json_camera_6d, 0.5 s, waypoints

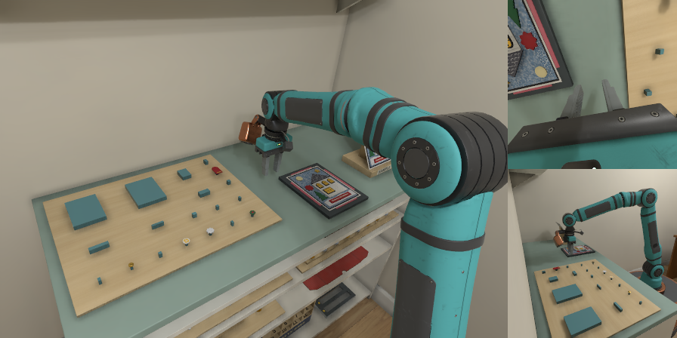R 55 2 1049, -7 84 54, -81 27 -52, 36. Camera 1417, 8 -83 -55
{"arm": {"position": [0.055, 0.002, 1.049], "rotation": [0.582, 0.480, -0.657, -0.810, 0.268, -0.522], "gripper": 0.036}}

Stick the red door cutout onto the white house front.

{"arm": {"position": [-0.121, -0.019, 1.072], "rotation": [0.589, 0.477, -0.653, -0.805, 0.271, -0.528], "gripper": 0.036}}
